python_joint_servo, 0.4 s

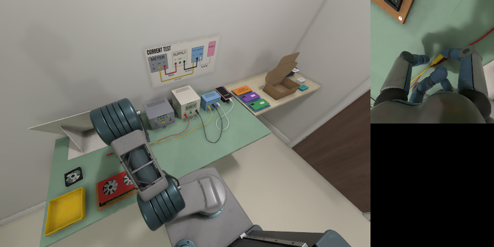R joints -76 70 32 108 7 40 10, 475 165 26, -1 -10 -99, 99 -15 0, 25, tips 0 -22 157, 45 0 157, 0 22 157, 23 0 109. Torso joints 591. Base. Head -28 51. Camera 7 128 737, 55 -29 -78, -46 -89 0
arm.servo_j([-1.333, 1.229, 0.566, 1.890, 0.129, 0.705, 0.169])
arm.gripper.move(0.025)
arm.move_thumb(0.000, -0.022, 0.157)
arm.move_index(0.045, 0.000, 0.157)
arm.move_middle(0.000, 0.022, 0.157)
arm.move_ring(0.023, 0.000, 0.109)
torso.move(0.591)
base.move(0.000, 0.000, 0.000)
head.move(-0.482, 0.897)

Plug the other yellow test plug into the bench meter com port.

arm.servo_j([-1.332, 1.228, 0.574, 1.891, 0.128, 0.694, 0.171])
arm.move_ring(0.024, 0.000, 0.099)
head.move(-0.480, 0.897)
